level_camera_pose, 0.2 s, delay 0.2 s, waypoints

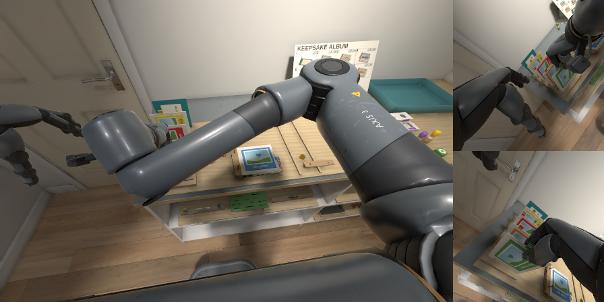R -183 367 274, -1 100 6, -13 -6 99, 0, tips 16 39 123, 24 55 125, 6 55 124, -13 41 57. L -336 266 203, -1 100 0, -21 0 -98, 96, tips 17 13 122, 29 -106 123, 6 -107 125, -18 -107 121. Base. Head -8 52. Camera 572, 0 79 62, 100 0 0
R454592319499600506487494599000t500500500i500500500m500500500r500500500 L416566301499600500479500402096t500500500i500500500m500500500r500500500 B500500500 E500500

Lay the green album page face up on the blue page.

R454591318500600506487494599000t504527487i499484493m500486493
